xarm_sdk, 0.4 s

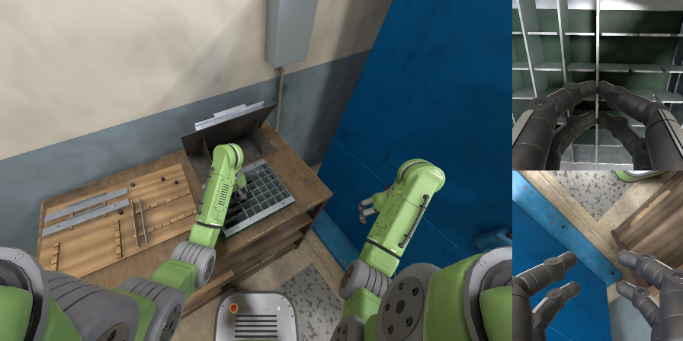R 385 -410 107, 0 0 -100, 22 97 0, 40, tips 18 -28 146, 18 28 147, -18 28 147, -18 -28 147. L 497 87 55, 1 -2 -100, -48 87 -2, 0, tips 18 5 146, 18 -6 146, -18 -6 146, -18 5 145. Base. Head 0 53. Camera 98 8 769, 60 0 -80, 0 -100 1
right.set_servo_cartesian([384.6, -409.6, 107.3, -179.9, -0.3, 167.1])
right.set_gripper_position(270)
right.move_thumb(18.4, -28.1, 146.4)
right.move_index(18.4, 27.9, 146.7)
right.move_middle(-18.4, 27.9, 146.7)
right.move_ring(-18.4, -27.9, 146.8)
left.set_servo_cartesian([497.3, 86.7, 54.7, -178.6, -0.2, -151.1])
left.set_gripper_position(0)
left.move_thumb(18.3, 4.7, 145.7)
left.move_index(18.4, -6.3, 146.2)
left.move_middle(-18.4, -5.8, 145.5)
left.move_ring(-18.4, 5.3, 145.1)
base.move(0.0, 0.0, 0.0)
head.move(0.0, 53.5)

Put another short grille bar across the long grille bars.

right.set_servo_cartesian([384.5, -409.7, 107.2, -179.9, -0.2, 167.1])
right.set_gripper_position(271)
right.move_thumb(18.4, -28.3, 146.4)
right.move_index(18.4, 28.2, 146.8)
right.move_middle(-18.4, 28.2, 146.8)
right.move_ring(-18.4, -28.3, 146.8)
left.set_servo_cartesian([496.8, 86.8, 45.4, -178.6, -0.1, -151.0])
left.move_thumb(18.3, -23.9, 126.0)
left.move_index(18.4, 35.7, 112.2)
left.move_middle(-18.4, 33.6, 114.5)
left.move_ring(-18.4, -31.8, 117.0)
